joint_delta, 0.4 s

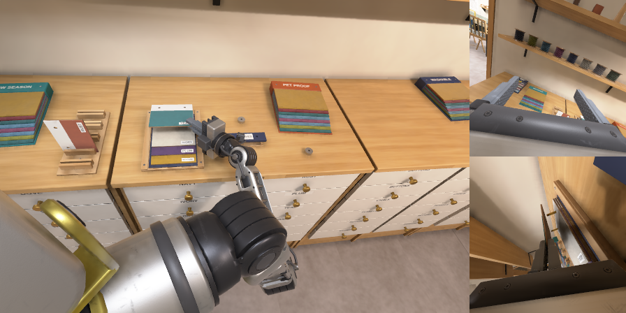R joints -13 19 24 119 -111 40 55, 470 -326 75, 95 29 -13, -16 6 -99, 4. L joints 53 72 19 143 -103 84 51, 342 273 450, 97 -22 -7, -21 -97 14, 110. Torso joints 456. Base. Camera -37 -111 622, 49 -39 -78, -51 -86 11

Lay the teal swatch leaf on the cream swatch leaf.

R498499500498504497494496 B500500500
